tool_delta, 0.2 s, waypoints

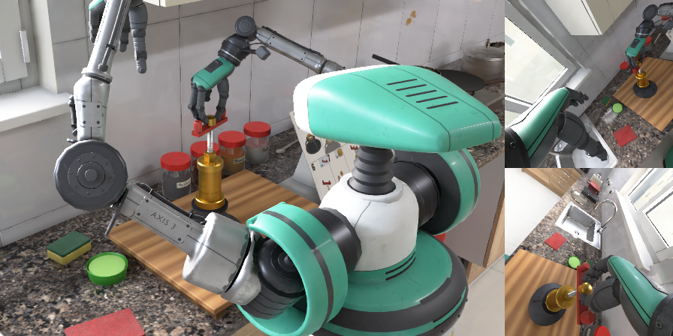R -77 601 1389, 0 100 0, -85 0 -53, 21, tips 15 28 125, 24 64 125, 7 65 126, -10 40 66, -21 39 59. L -194 339 1029, 1 100 1, 48 0 -88, 96, tips 15 12 123, 21 -106 124, 4 -106 125, -13 -107 122, -28 -104 102. Base. Camera 972, 2 47 88, 100 -4 0

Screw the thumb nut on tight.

R500500500500500552483t501516495i499495498m499494497r500501498l500500499 L500500501500500499500 B500500500
